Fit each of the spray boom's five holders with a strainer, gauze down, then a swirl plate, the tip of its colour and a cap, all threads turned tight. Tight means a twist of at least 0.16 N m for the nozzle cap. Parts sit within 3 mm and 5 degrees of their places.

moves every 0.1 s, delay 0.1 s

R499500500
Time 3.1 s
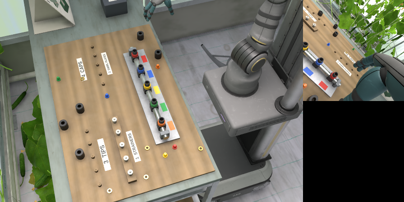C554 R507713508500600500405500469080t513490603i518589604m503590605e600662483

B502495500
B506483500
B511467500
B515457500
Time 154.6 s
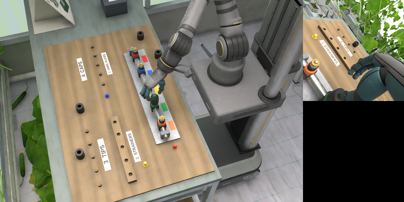C554 R501740431500600499415500447034t512515604i520562605m505563605e556673513

R489517435500489500500e480483432
R489522435499488500500e472494438
R489525436499488501500e462507447
R490530438499489501500
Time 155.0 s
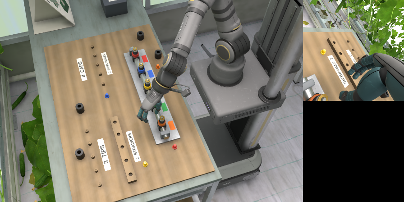C554 R498746410501600500422501437034t512515604i520562605m505563605e547670492

R490535440500489501500
R491538445500490500500
R493537452500492500500
R495531465500495500500
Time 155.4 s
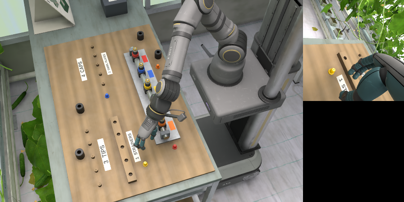C554 R495759388501600500431501427034t512515604i520562605m505563605e532679478

R497523477499497501500
R498513488
R499506495499499500500
R499501499
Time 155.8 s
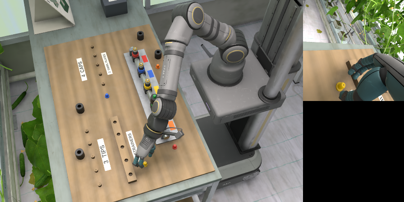C554 R495765382500600500433500426034t512515604i520562605m505563605e529684472

hold
R500499501500500500500
hold
R500502501t500505500i500495500m500495500
R499506502
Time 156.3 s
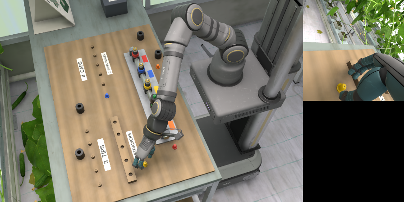C554 R495765382500600500433500425034t512515604i520562605m505563605e529684472

R499510503i500494500m500495500e497504499
R499512503501501501500t500504500i500494500m500495500e496505498
R499511502i500494500m500495500e497505498
R499508501t500503500i500494500m500495500e498503497
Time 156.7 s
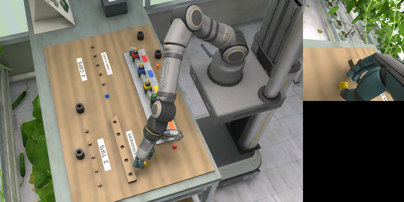C554 R494768383500600500433500426022t513521604i520555606m505556605e528685471

R499505500500500500500t500503500i500494500m500495500
Rt500503500i500494500m500495500
Rt500504500i500494500m500495500
Ri500494500m500495500
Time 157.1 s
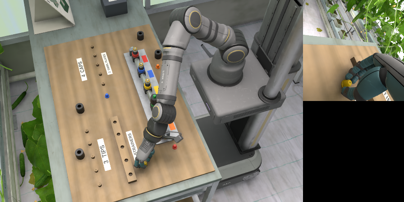C554 R494770382500600500433500426012t513524604i520548606m505550605e527686471

R500499501t500504500i500495499m500495500
Rt500504500m500495500
Rt500501500m500499500
Rt501505498i499496499m500498498
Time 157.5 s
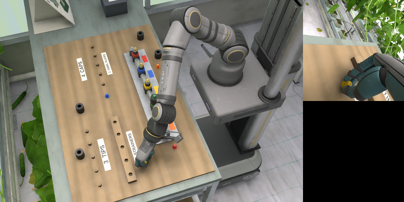C554 R494770383500600500433500426006t512526605i521544606m506546606e527686471

R500497501t501509497i498495498m499497497
R500491501t501507498i498496499m500498498
R500482506t501507499i499495499m500497499
R500472514
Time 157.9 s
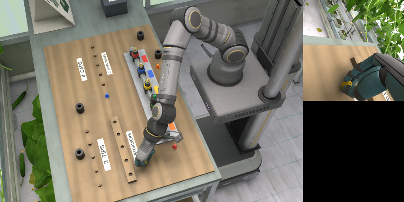C554 R494768383500600501433500426005t512527604i520544606m505546605e528685472

R500465527i499495498
R501461540
R502462550t502508498e527476546
R502465556t502510497e529480550
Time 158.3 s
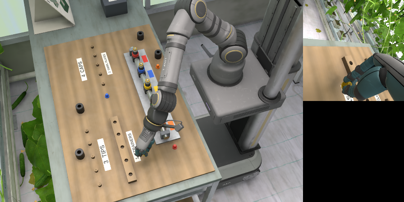C554 R494757392499600500433500426004t512526605i520541605m506545605e535677483

R502468559t502511496m499497498e530486553
R502471561t502512496m499496498e529492555
R502475563t502511497e527501559
R502478564
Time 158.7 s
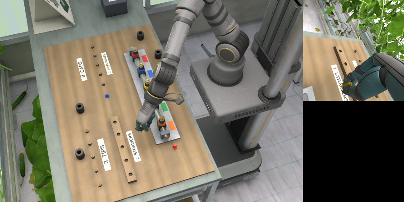C554 R495747411499600500433500426003t512527604i520541605m505545605e544673501

R501481565
R501483566
R502487567
R502492567
